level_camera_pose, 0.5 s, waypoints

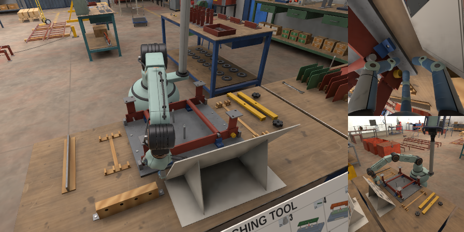R -88 628 537, -14 93 35, -63 19 -75, 31, tips 0 -24 146, 21 12 147, -20 12 146. Base. Camera 676, -2 58 81, 100 4 0
R478657384486593535437519425031t500500500i500500500m500500500 B500500500

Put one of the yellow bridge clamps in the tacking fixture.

R478657386486593535437519425030t500501500m500501500
